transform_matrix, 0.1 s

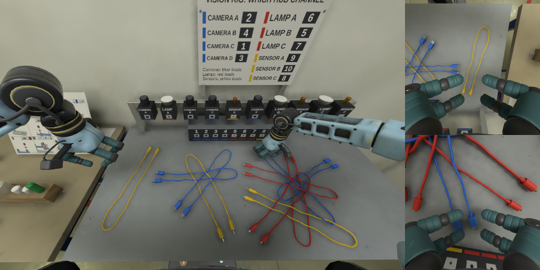R 500 -300 42, -1 0 -100, -26 97 0, 25, tips 19 -21 109, 19 20 109, -19 20 109, -19 -20 109. L 346 287 236, -1 0 -100, 0 100 0, 25, tips 19 21 109, 19 -21 109, -19 -21 109, -19 21 109. Base. Head 0 47. Camera 133 0 574, 68 0 -73, 0 -100 0
right matrix: -0.966 -0.257 -0.007 0.500 -0.257 0.966 -0.002 -0.300 0.007 0.000 -1.000 0.042; gripper: 0.025; thumb: 0.019 -0.021 0.109; index: 0.019 0.020 0.109; middle: -0.019 0.020 0.109; ring: -0.019 -0.020 0.109
left matrix: -1.000 0.003 -0.007 0.346 0.003 1.000 -0.001 0.287 0.007 -0.001 -1.000 0.236; gripper: 0.025; thumb: 0.019 0.021 0.109; index: 0.019 -0.021 0.109; middle: -0.019 -0.021 0.109; ring: -0.019 0.021 0.109
base: 0.000 0.000 0.000
head: 0.000 0.815

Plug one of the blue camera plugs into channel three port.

right matrix: -0.914 -0.405 0.001 0.502 -0.405 0.914 -0.003 -0.301 0.000 -0.003 -1.000 0.023
left matrix: -1.000 0.003 -0.007 0.345 0.003 1.000 -0.001 0.287 0.007 -0.001 -1.000 0.236; gripper: 0.026; ring: -0.019 0.020 0.109
